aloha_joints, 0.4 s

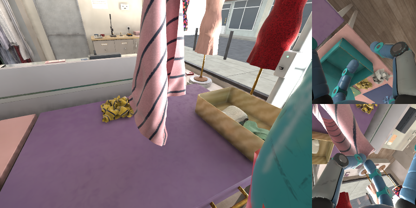R joints 92 88 -44 128 100 -110 105, 361 -341 1365, 45 -20 -87, 61 -64 47, 0, tips 0 -5 122, 96 0 108, 0 9 122, -96 0 108. L joints 69 78 -40 143 111 -100 64, 268 266 1201, 1 1 -100, -94 33 -1, 30, tips 0 22 123, 95 0 110, 0 -21 123, -93 0 111. Torso joints 590. Base. Head -48 32. Camera 136 -66 1206, 57 -63 -53, -74 -67 0
[1.197, 1.356, -0.702, 2.503, 1.931, -1.742, 1.121, 0.24, 0.000, 0.022, 0.123, 0.095, 0.000, 0.110, 0.000, -0.021, 0.123, -0.093, 0.000, 0.111, 1.609, 1.538, -0.761, 2.238, 1.747, -1.914, 1.837, 0.00, 0.000, -0.005, 0.122, 0.096, 0.000, 0.108, 0.000, 0.009, 0.122, -0.096, 0.000, 0.108, 0.590, 0.000, 0.000, 0.000, -0.838, 0.559]

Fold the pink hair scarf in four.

[1.196, 1.356, -0.703, 2.503, 1.931, -1.742, 1.121, 0.24, 0.000, 0.022, 0.123, 0.097, 0.000, 0.108, 0.000, -0.021, 0.123, -0.096, 0.000, 0.108, 1.608, 1.535, -0.765, 2.235, 1.743, -1.911, 1.835, 0.00, 0.000, 0.002, 0.117, 0.097, 0.000, 0.109, 0.000, -0.002, 0.117, -0.097, 0.000, 0.108, 0.590, 0.000, 0.000, 0.000, -0.838, 0.556]
